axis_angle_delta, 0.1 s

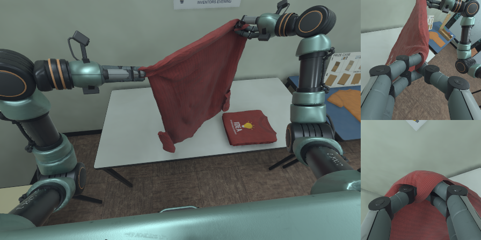R 708 -296 690, 81 47 -34, 15 -73 -66, 0, tips 0 -7 146, 12 2 147, -12 4 147. L 456 69 692, 39 -85 -35, -71 -52 47, 0, tips 0 2 145, 12 -7 147, -12 -3 146. Base. Head -6 54. Camera 127 -9 929, 58 -6 -81, -10 -100 0

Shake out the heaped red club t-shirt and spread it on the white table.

right position: 0.0 0.1 0.1; rotation: -0.33 -0.17 -0.93 0.1; thumb: 0.0 3.1 -2.1; index: 0.0 -2.6 -1.5; middle: 0.0 -2.6 -1.5
left position: 0.0 0.1 0.0; rotation: -0.51 -0.02 -0.86 0.1; thumb: 0.0 -3.0 -2.1; index: 0.0 2.6 -1.5; middle: 0.0 2.3 -1.3
base: 0.0 0.0 0.0
